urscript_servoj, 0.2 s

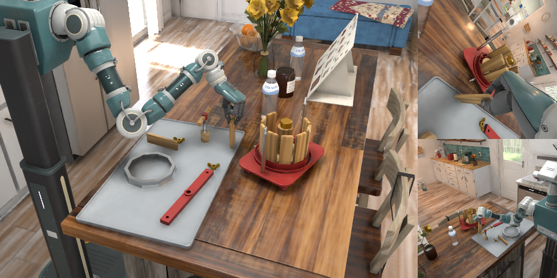R joints -19 30 55 112 0 -102 35, 181 -624 129, -25 -1 -97, 5 -100 0, 0, tips 15 36 124, 16 57 125, 6 43 71, -10 40 63, -22 40 57. Torso joints 885. Base. Camera -1012 -1026 904, 77 32 -56, 37 -93 -2
servoj([-0.3403, 0.5178, 0.9642, 1.9601, -0.0023, -1.7825, 0.6105])
rq_move(255)
set_thumb([0.015, 0.036, 0.124])
set_index([0.016, 0.057, 0.125])
set_middle([0.006, 0.043, 0.071])
set_ring([-0.010, 0.040, 0.063])
set_little([-0.022, 0.040, 0.057])
set_torso([0.885])
set_base([0.000, 0.000, 0.0000])

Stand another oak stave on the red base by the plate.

servoj([-0.3306, 0.5947, 0.9246, 1.9574, -0.0294, -1.8909, 0.5846])
set_thumb([0.015, 0.038, 0.123])
set_index([0.016, 0.054, 0.124])
set_little([-0.021, 0.040, 0.058])
set_base([0.000, 0.000, -0.0004])
